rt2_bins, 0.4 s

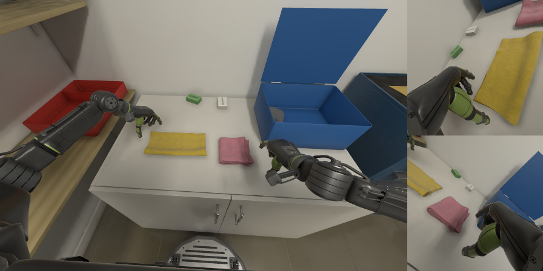R 401 -198 126, 28 8 -96, 94 16 28, 54, tips 15 -1 125, 15 94 125, 7 43 74, -10 41 66, -21 39 60. L 568 269 82, -2 -2 -100, -79 61 1, 71, tips 15 8 124, 19 -101 125, 4 -56 109, -11 -43 97, -20 -37 77. Base. Head 3 49. Camera 100 4 581, 66 3 -75, 5 -100 0

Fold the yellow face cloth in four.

0 128 128 128 128 128 128 110 128 128 128 128 128 128 128 128 128 128 128 128 128 128 128 128 128 128 128 128 128 0 128 129 128 128 127 128 128 109 131 128 99 133 123 88 135 128 128 128 128 128
